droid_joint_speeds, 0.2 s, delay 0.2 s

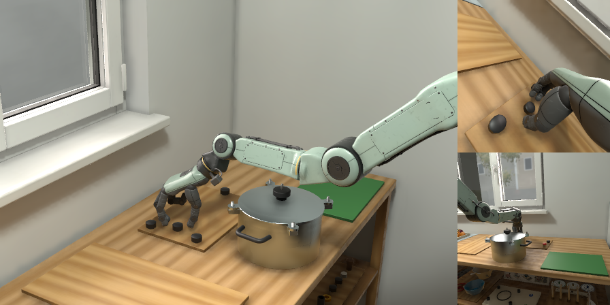R joints -11 40 49 20 -54 -33, 792 219 823, 4 3 -100, 80 60 5, 50, tips 19 22 149, 31 90 150, 8 91 150, -13 49 80. Torso joints 665. Base. Camera -448 1210 1662, 67 -64 -37, -68 -73 2

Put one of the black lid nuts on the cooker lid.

[0.00, 0.01, -0.03, 0.01, 0.02, -0.01, 0.68, 0.000, 0.011, 0.000, 0.000, -0.015, 0.000, 0.000, -0.015, 0.000, 0.000, 0.000, 0.000, 0.000, 0.000, 0.000, 0.00]
